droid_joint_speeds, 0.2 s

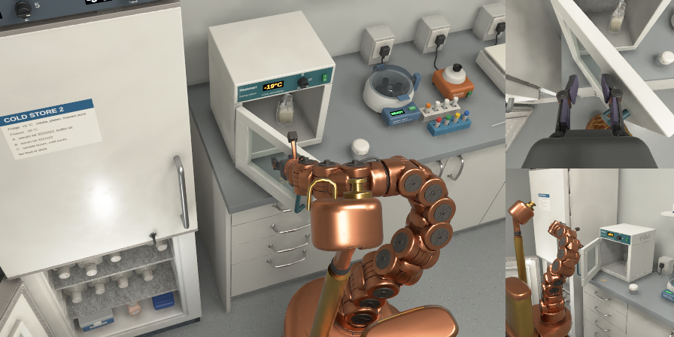R joints -70 -10 16 30 -79 31 -94, 404 135 579, 78 -5 -62, -7 -100 0, 40. Torso joints 480. Camera -581 607 1875, 59 -23 -78, -32 -95 3

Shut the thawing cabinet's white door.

[0.65, -0.06, 0.30, 0.00, -0.40, 0.02, -0.37, 0.58, -0.003]
